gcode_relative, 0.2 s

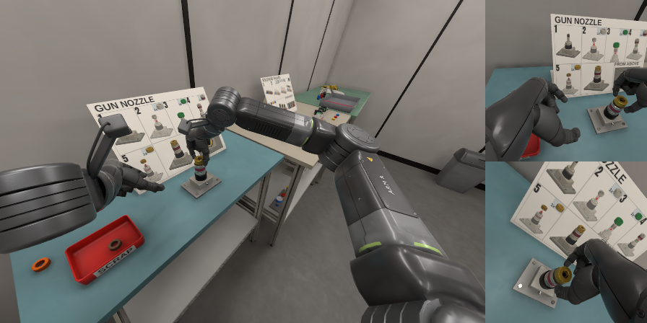R 589 -159 118, -1 -1 -100, 93 36 -1, 23, tips 14 21 125, 15 74 126, 7 44 71, -10 41 62, -22 39 57. L 497 -12 157, 30 -60 -74, -89 -45 0, 35, tips 15 -12 124, 15 -81 126, 7 -43 74, -10 -40 66, -22 -40 59. Base. Camera 150 -47 438, 68 -44 -59, -49 -87 8

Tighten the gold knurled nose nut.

T1 G91 G1 X-0.1 Y0.1 Z-0.2 A-0.2 B0.0 C19.9 S23.2
T1 M100 (middle) 0.8 -0.9 0.3
T1 M100 (little) -0.4 0.2 0.9
T2 G91 G1 X0.0 Y0.0 Z0.0 A0.0 B0.0 C0.0 S35.6
